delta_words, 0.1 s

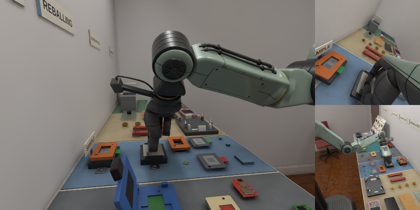R -17 205 419, -9 100 -2, -3 2 100, 0, tips 22 42 128, 25 70 130, 8 52 80, -14 51 71. Base. Camera 234, 0 20 98, 100 2 0

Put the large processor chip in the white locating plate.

R down 5 away 1 cw 1 close 1t500502499i500497499m500500500r500500500 B500500500
